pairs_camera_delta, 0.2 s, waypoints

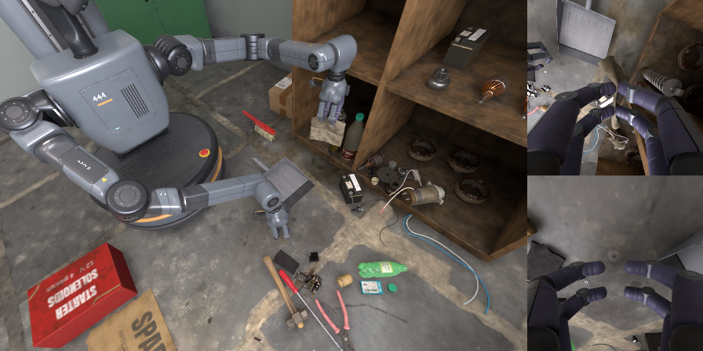R 84 224 1059, 26 58 77, -4 -79 61, 26, tips 22 -23 156, 22 23 156, -22 23 156, -22 -23 156. L 258 -225 955, 9 60 80, 48 -72 49, 0, tips 22 10 173, 22 -7 171, -22 -8 172, -22 9 172. Camera 1019, -9 -60 -80

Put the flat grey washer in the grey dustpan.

R: position x=+2 y=+7 z=+9 grip=+1 thumb thumb_x=+0 thumb_y=+0 thumb_z=+0 index index_x=+0 index_y=-1 index_z=+0 middle middle_x=+0 middle_y=+0 middle_z=+0 ring ring_x=+0 ring_y=+1 ring_z=+0 | L: position x=+0 y=+0 z=+0 rotation rx=+0.0 ry=+0.0 rz=+0.0 thumb thumb_x=+0 thumb_y=-26 thumb_z=-15 index index_x=+0 index_y=+33 index_z=-21 middle middle_x=+0 middle_y=+36 middle_z=-23 ring ring_x=+0 ring_y=-37 ring_z=-23
